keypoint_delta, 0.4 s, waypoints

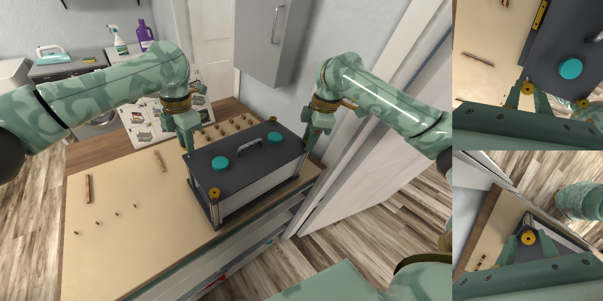R 256 360 404, 0 100 0, -22 0 -98, 44. L -111 330 355, 0 100 0, 68 0 -74, 26. Base. Head -20 45. Camera 1417, 0 70 71, 100 0 0

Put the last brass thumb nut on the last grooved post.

R500500500 L499511499494501508507501493 B500500500 E500500
